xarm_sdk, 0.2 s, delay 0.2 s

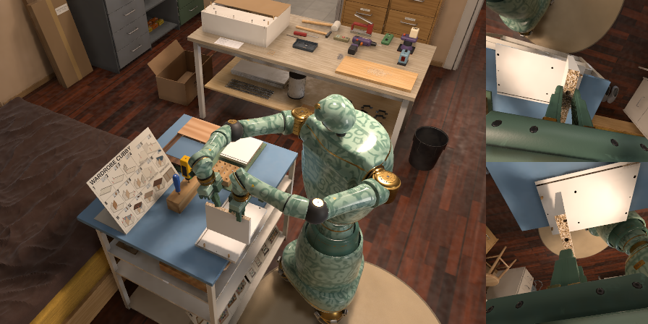R 591 -135 263, -16 25 -95, -86 -51 1, 0. L 539 -52 228, 2 0 -100, 87 50 1, 15. Base. Camera 1144 851 1562, -41 -60 -69, -82 57 0
right.set_servo_cartesian([591.3, -135.4, 262.8, 179.6, 17.4, -59.4])
right.set_gripper_position(0)
left.set_servo_cartesian([538.6, -51.6, 228.2, 179.2, 0.5, 119.8])
left.set_gripper_position(120)
base.move(0.0, 0.0, 0.0)

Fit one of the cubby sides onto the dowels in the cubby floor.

right.set_servo_cartesian([591.1, -135.4, 262.9, 179.6, 17.4, -59.4])
left.set_servo_cartesian([538.3, -51.9, 229.5, 179.2, 0.8, 119.8])
left.set_gripper_position(0)
base.move(22.4, 8.1, -1.1)
